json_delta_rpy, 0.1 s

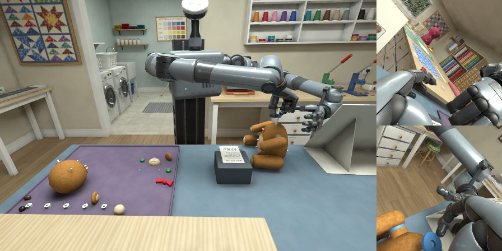R 500 222 192, 4 3 -100, -18 98 3, 13, tips 18 26 109, 26 64 110, 6 45 63, -14 43 57. L 512 276 207, -34 -94 0, -94 34 0, 96, tips 17 31 112, 31 -123 112, 6 -124 114, -20 -124 110. Base. Camera 1067 -293 469, -88 22 -42, 24 97 -2

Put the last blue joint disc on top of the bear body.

{"right": {"position": {"x": 0.0, "y": -0.6, "z": -0.7}, "rotation": {"roll": 0.3, "pitch": -0.1, "yaw": 0.0}, "grip": 0.00}}
